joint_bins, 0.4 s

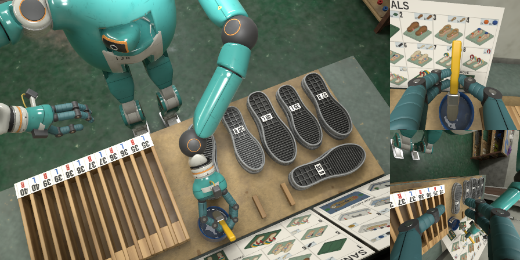R joints 74 95 -42 112 141 -71 -53, 397 -204 307, 1 71 -70, -1 70 71, 36, tips 0 -27 146, 12 26 147, -12 26 147. L joints 110 30 -104 67 -139 48 6, 761 39 177, 87 0 -49, 1 -100 2, 10, tips 0 13 145, 12 -14 146, -12 -14 146. Torso joints 462. Base. Camera 842 -56 1118, -35 13 -93, 38 92 -2

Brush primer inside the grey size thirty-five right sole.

128 129 128 128 129 128 127 72 128 128 128 128 128 128 128 128 128 135 192 124 221 118 147 145 0 128 128 128 128 128 128 128 128 128 128 128 128 128
